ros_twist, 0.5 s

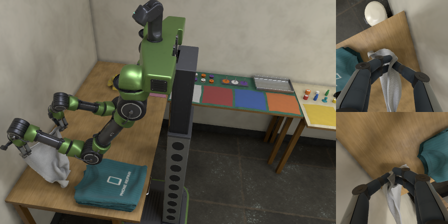R 564 44 1022, 0 0 -100, -90 44 0, 2, tips 0 -9 142, 12 9 144, -12 11 145. L 659 260 1022, 0 0 -100, 88 -47 0, 0, tips 0 6 143, 12 -8 145, -12 -7 144. Base. Camera -146 1057 2113, 7 -76 -65, -99 -14 5

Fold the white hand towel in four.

right_twist: {linear: {x: 0.000, y: -0.002, z: 0.092}, angular: {x: 0.00, y: 0.00, z: 0.00}}
right_gripper: {position: 0.000}
right_thumb: {thumb_x: 0.000, thumb_y: 0.000, thumb_z: 0.000}
right_index: {index_x: 0.000, index_y: 0.000, index_z: 0.000}
right_middle: {middle_x: 0.000, middle_y: 0.000, middle_z: 0.000}
left_twist: {linear: {x: 0.001, y: 0.000, z: 0.091}, angular: {x: 0.00, y: 0.00, z: 0.00}}
left_gripper: {position: 0.000}
left_thumb: {thumb_x: 0.000, thumb_y: 0.000, thumb_z: 0.000}
left_index: {index_x: 0.000, index_y: 0.000, index_z: 0.000}
left_middle: {middle_x: 0.000, middle_y: 0.000, middle_z: 0.000}
cmd_vel: {linear: {x: 0.000, y: 0.000}, angular: {z: 0.000}}
